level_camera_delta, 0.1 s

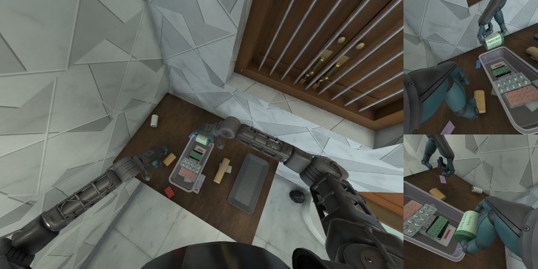R 11 710 252, -4 100 -9, -89 0 46, 44, tips 16 8 119, 15 90 120, 6 44 68, -10 41 60. L -203 720 143, 19 98 -7, -34 -1 -94, 24, tips 16 -20 107, 16 -74 107, 6 -43 74, -10 -40 66. Base. Head -6 69. Camera 1605, 0 93 36, 100 0 0

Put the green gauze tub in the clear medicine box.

R493500501500498500485t500504500i500492500m500500500r500499501 L501501499500500500500t500500500i500500500m500500500r500500500 B500500500 E500500
